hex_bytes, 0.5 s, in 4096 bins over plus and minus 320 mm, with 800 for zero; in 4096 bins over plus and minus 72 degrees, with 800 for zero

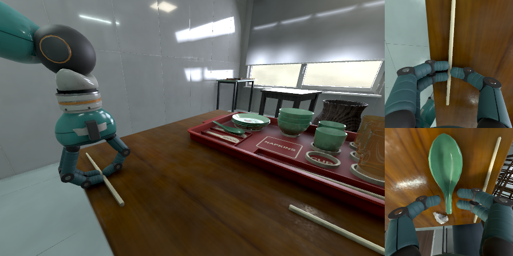R 811 189 107, 18 96 -23, 78 0 62, 27, tips 0 -23 129, 12 22 130, -12 21 130. L -188 205 248, 1 100 0, 70 -1 72, 2, tips 0 11 129, 12 -8 130, -12 -8 130. Base. Head 0 21. Camera 955, 0 35 94, 100 0 0

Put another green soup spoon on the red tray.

800800800800800800C878008008008008008008008008007FD80274E800800800FFF800800800800800800800800800800800800800800
